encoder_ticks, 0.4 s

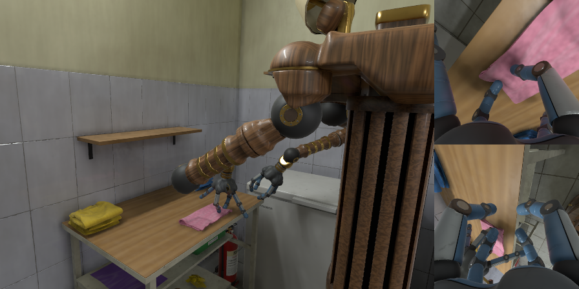R joints 101 81 -133 143 19 -48 -71, 455 -353 87, 57 14 -81, -63 70 -32, 60, tips 0 -40 179, 39 0 179, 0 40 179, -39 0 179. L joints 7 56 -88 91 50 -91 -7, 570 -165 23, 11 0 -99, 0 100 0, 29, tips 0 23 179, 145 0 158, 0 -26 179, -143 0 160. Torso joints 383. Base. Camera -132 897 592, 56 -81 -17, -82 -58 3
3196,2969,530,3672,2263,1506,1246,60,0,-40,179,39,0,179,0,40,179,-39,0,179,2127,2686,1045,3088,2616,1011,1968,29,0,23,179,145,0,158,0,-26,179,-143,0,160,383,0,0,2048

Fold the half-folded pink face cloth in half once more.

3195,2969,531,3672,2264,1506,1246,60,0,-40,179,39,0,179,0,40,179,-39,0,179,2135,2682,1041,3093,2614,1011,1966,15,0,14,178,146,0,158,0,-19,179,-146,0,157,383,0,0,2048
